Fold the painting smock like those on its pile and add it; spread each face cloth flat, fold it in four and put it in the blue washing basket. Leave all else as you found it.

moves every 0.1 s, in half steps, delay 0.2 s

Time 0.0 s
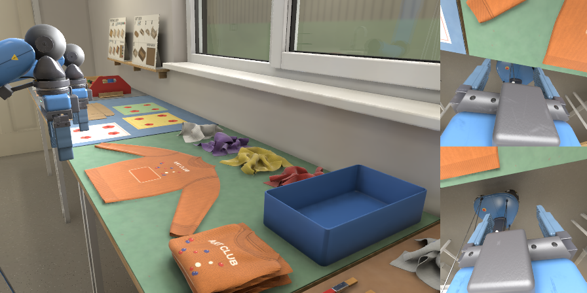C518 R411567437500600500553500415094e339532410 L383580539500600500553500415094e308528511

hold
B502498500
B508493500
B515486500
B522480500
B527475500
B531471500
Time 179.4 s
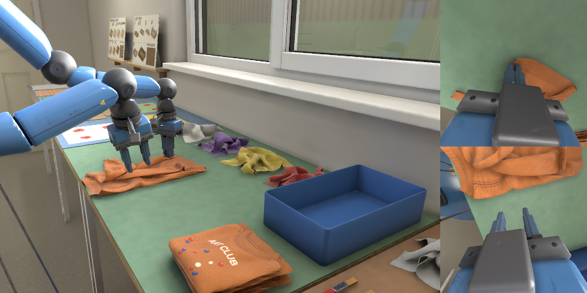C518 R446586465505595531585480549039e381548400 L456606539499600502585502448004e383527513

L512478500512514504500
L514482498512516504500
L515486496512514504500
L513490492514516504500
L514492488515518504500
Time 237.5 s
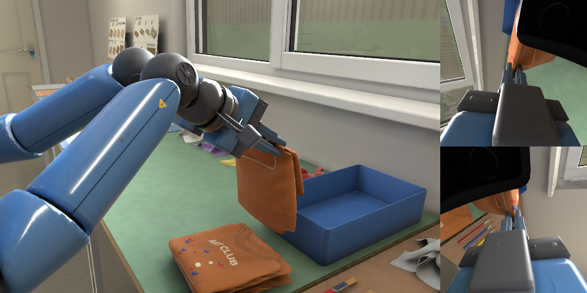C518 R523549393571554545547416527008e445548302 L508548420573553543455585472008e392548391

hold
hold
hold
hold
hold
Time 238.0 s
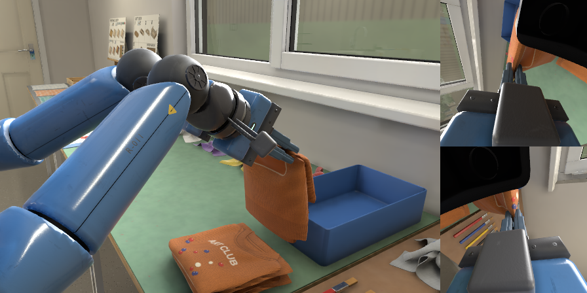C518 R527549386571554545547416527008e448548296 L511549413573554543455584471008e394548385

hold
B500500500
hold
hold
hold
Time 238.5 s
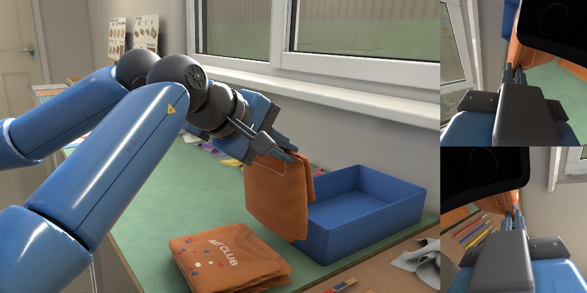C518 R527549386571554545547416527008e448548296 L511549412573554543455584472008e394548385

hold
hold
hold
hold
hold
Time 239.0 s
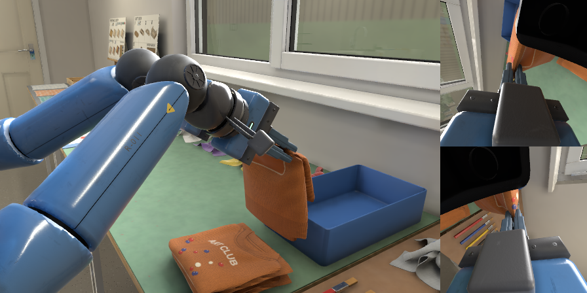C518 R527549386571554545547416527008e448548296 L511549413573554543455584471008e394548385

hold
hold
hold
hold
R500500500 L500502500
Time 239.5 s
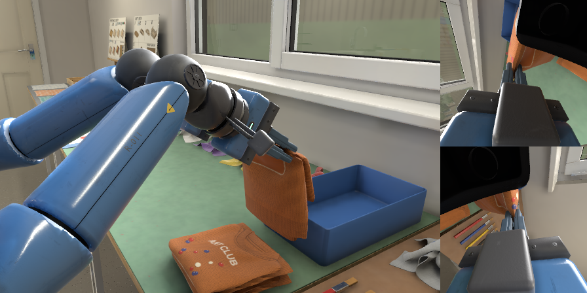C518 R526549387571554545547416527008e448548296 L511549413573554543455584471008e394548385

R500502498500502500500 L500504498500502500500
R501506496500504502500 L500506498500504502500
R499510496497504504500 L502508498497504504500
R501512496497504504500 L503512496497504504500
R501514494499504504500 L503514494499504504500
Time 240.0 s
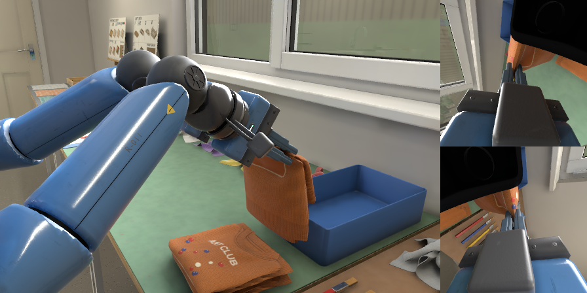C518 R527550386571555543548417527008e448548296 L511550413573555542453584472008e394548385

R501516492499504504500 L503516494497506504500
R499516492497504504500 L505516495497506504500
R499516494497504504500 L503518496497506504500
R499518494497504504500 L503518496497504504500
R497518495497504504500 L500518498499502504500
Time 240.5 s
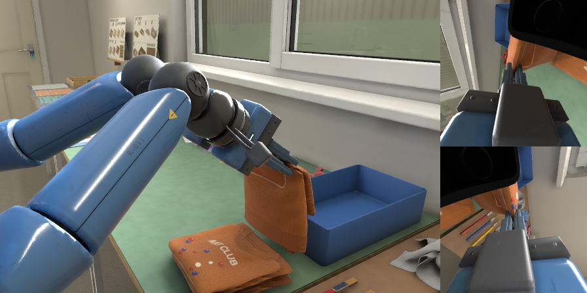C518 R527555384571559539552419527008e448548296 L512554411572559537448581472008e395548385

R495518495499502504500 L500516498499502504500
R493516495499502504500 L496516497497502504500
R491514493 L493516495
R485516492498500502500 L487516492500500502500
R479516491 L479516491499500504500
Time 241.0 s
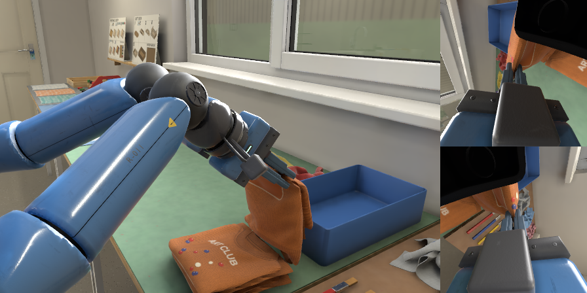C518 R525560383569562537556422527008e448548295 L512559411571562534445578471008e395548385

R476516488500500502500 L476516488
R474518486499500504500 L474518486500500502500
R472518484 L470520483500500502500
R472520484500500502500 L470518483498500502500
R472520486500500502500 L470518485
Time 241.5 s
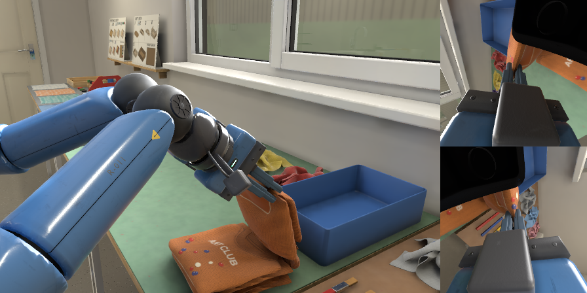C518 R519565380568564536558423528008e445548290 L506565407569564533443577471008e389548385

R474520488497500504500 L472520486500500502500
R474522486 L474522488499500504500
R474524486499500504500 L474524488
R474524486499500504500 L474524486497500504500
R474524488497500504500 L474526486
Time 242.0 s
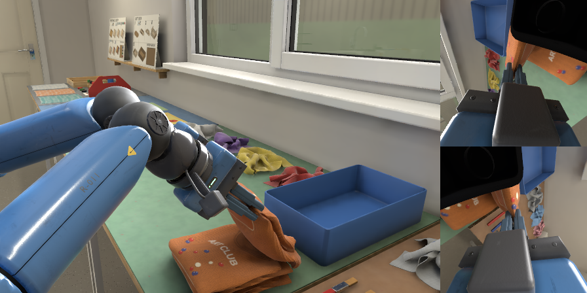C518 R512571376566566535559425529008e442547284 L498570404568566533441575470008e381547385

R474526488 L474526488499500504500
R474528488497500504500 L474528488499502504500
R476526488 L476524488497502504500
R477524488499500504500 L477524488
R479522491 L479522489500500502500
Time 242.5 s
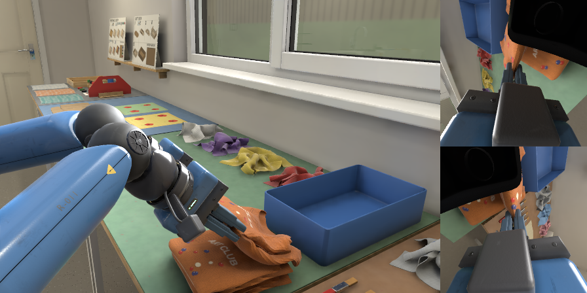C518 R505578372564569534562427530008e441546278 L491578400566569531439573469008e373546386

R479522491500500502500 L479522491500500502500
R479522489 L479522491498500502500
R481522489498500502500 L481524491498500502500
R481524491 L481524491499500504500
R481524491499500504500 L481522491
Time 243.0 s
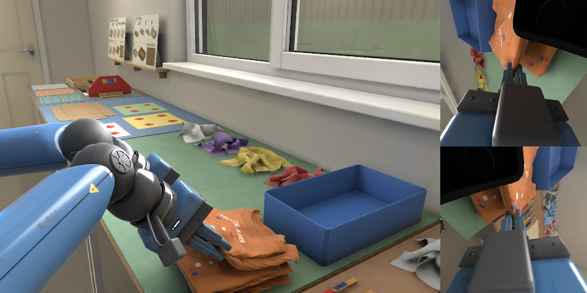C518 R499584369563570534563429530008e441545273 L485584397564570530438571468008e368545387

R483520491 L483520491
R485518492 L483520491
R487516494 L485516494498500502500
R489514494498500502500 L489512494
R491510495 L492510497500500502500
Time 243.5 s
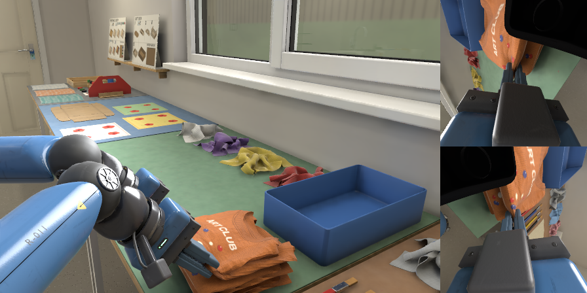C518 R494590367562571533564430531008e441545270 L480590395563571530436570468008e364544389

R494508497500500502500 L496506497
L498502498
hold
hold
hold
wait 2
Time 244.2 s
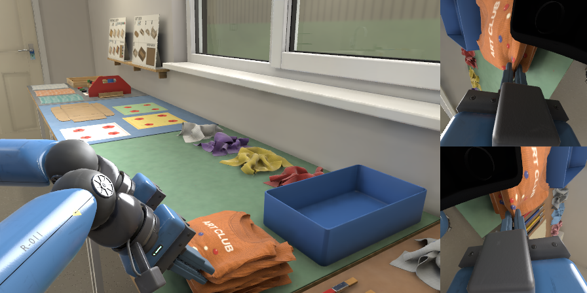C518 R493592367562572533564430531008e442544269 L479592394563572530436570467008e363544390

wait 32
R498504498498500502508 L498504500500500500507
R498506500498500500510 L498508500500500500510
R498508500498500500504 L498508502500500500504
R500508500498500502512 L498508502498500502511
L500506502
R504502503500500502509 L504500503500500500508
R506496503 L506496503
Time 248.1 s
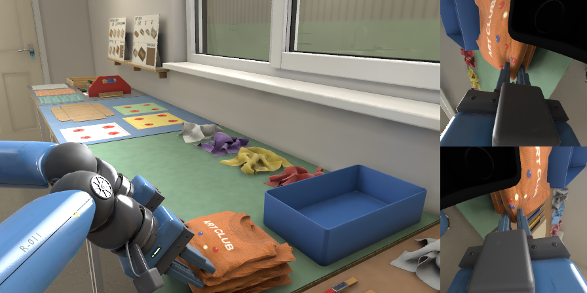C518 R492593366562572532564430532018e442544269 L478593394563572530436570467018e363544390

R506496503500500500513 L504496503500500502513
R506494503 L506494503
R504496503
R502496502 L502496500
hold
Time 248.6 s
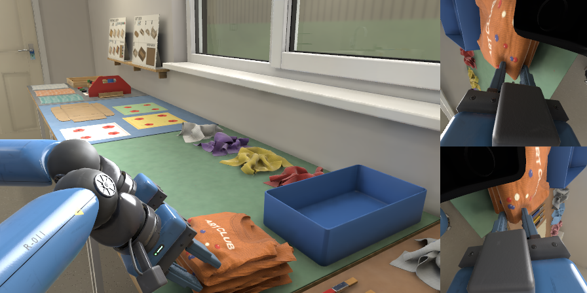C518 R493592367561572532565431532034e442545270 L479592395562572529436569467034e364544389

R498498500 L498498500
R492498497500500502500 L492498497
R487498494 L487498494
R483498491500500502500 L483498491500500502500
R477496488497500504500 L477496488499500504500
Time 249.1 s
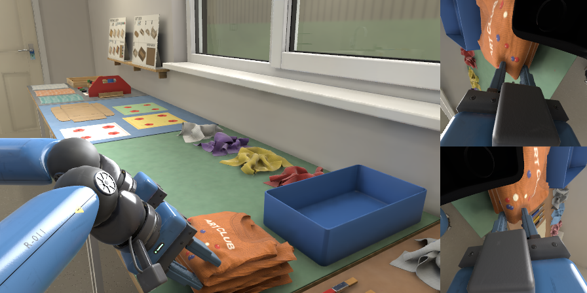C518 R493592367561572532565431532034e442545269 L479592394562572530436569467034e363544389

R476494486 L476496488497500504500
R477496488497500504500 L477494488497500504500
R479496489497500506500 L477494488497500504500
R481494491 L481494491497500504500
R485494494497500506500 L485494492497500506500
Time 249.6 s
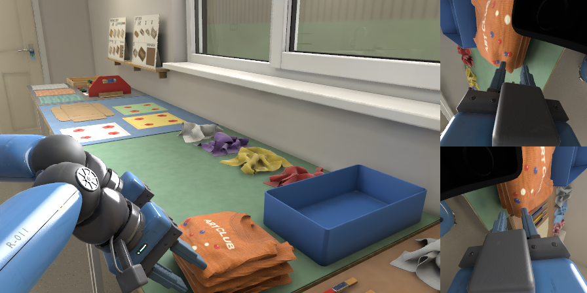C518 R487591364559574531566433533034e443544266 L474591392561574529434567466034e360542392

R489490494497500508500 L489492494497500510500
R490486497497498510500 L492488497496500512500
R492484497494500513500 L494484499494500511500
R494482497492500513500 L494482497492500513500
R496484499494500511500 L494484497494500511500
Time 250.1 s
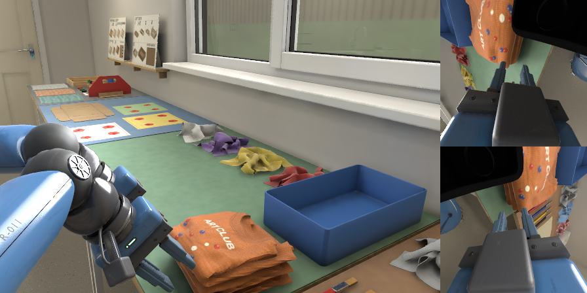C518 R483588362554579529571439535034e444543265 L469588390555579526429561464034e359542392

R498490500497500508500 L496488497497502508500
R498494500497500504500
L500498500500500502500
hold
hold
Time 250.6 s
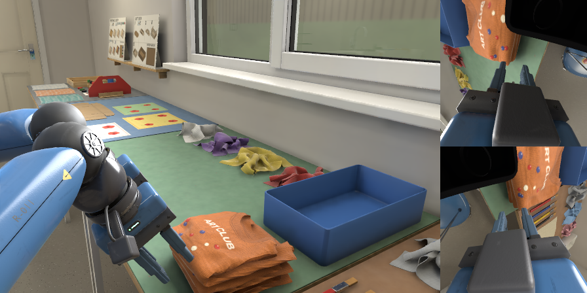C518 R482585361547585525576447538034e443544268 L468585389549585522424553462034e361543390

R502496500502502502500 L502496502498496500500
R506490501502504502500 L503490505498494500500
R510484502503506505500 L507482507496490499500
R514478502505508507500 L509476507494486501500
R516472504505512507500 L511472510494484501500
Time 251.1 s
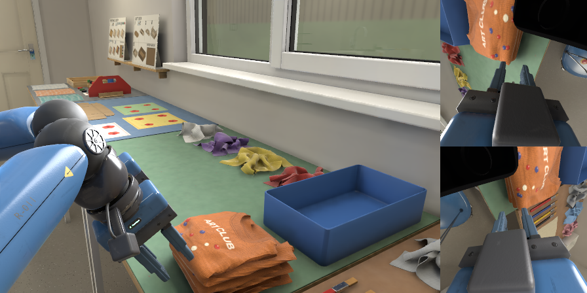C518 R482584361546585525577448537034e442544269 L468584389548585522425553460034e362543390

R519470505507514507500 L514470512492482501500
R521470505507514509500 L516470515492478501500
R521472505507514509500 L516472515492478501500
R523474508507516509500 L516476513492478501500
R523480506505516509500 L518480513492478501500
